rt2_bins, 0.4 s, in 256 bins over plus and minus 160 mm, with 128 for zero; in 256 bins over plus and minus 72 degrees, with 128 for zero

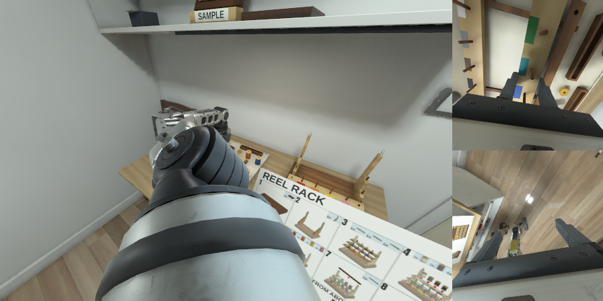R 386 -314 264, 0 0 -100, 0 -100 0, 110. L 140 715 76, 0 0 -100, 71 71 0, 39. Base. Head 80 37. Camera 55 86 561, 14 79 -60, 98 -17 0

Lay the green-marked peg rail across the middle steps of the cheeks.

0 128 128 128 128 128 128 0 184 87 150 128 128 128 254 128 128 128 128 128
